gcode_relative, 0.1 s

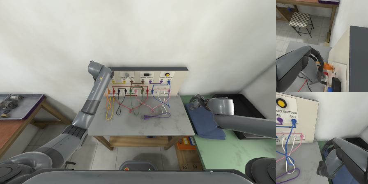R 472 -352 168, 13 34 -93, 82 -57 -9, 11, tips 18 27 107, 26 66 109, 6 44 75, -13 40 67. L 644 261 191, 60 -28 -75, 44 -66 60, 0, tips 14 -38 108, 24 -53 109, 6 -45 64, -14 -43 57. Base. Head 0 49. Camera 126 1 698, 66 0 -75, 0 -100 0

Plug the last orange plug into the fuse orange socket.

T1 G91 G1 X0.0 Y0.0 Z0.0 A0.0 B0.0 C0.0 S11.3
T2 G91 G1 X6.1 Y-0.5 Z0.6 A0.0 B-0.1 C-0.2 S0.0
